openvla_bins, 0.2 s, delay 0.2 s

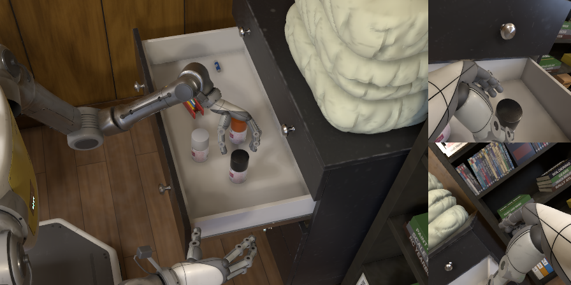R 20 200 1167, 34 -52 79, 94 19 -28, 104, tips 9 -10 133, 25 112 135, 7 113 135, -11 113 131. L 70 15 1544, 9 98 17, -98 11 -13, 67, tips 12 -9 134, 25 -92 136, 6 -92 135, -11 -93 131. Camera 1335, 3 -62 -79

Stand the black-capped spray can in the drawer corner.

128 128 128 128 128 128 255 128 128 128 128 128 128 128 128 128 128 128 128 128 133 130 128 128 128 131 128 125 128 128 131 128 128 131 128 128 131 128
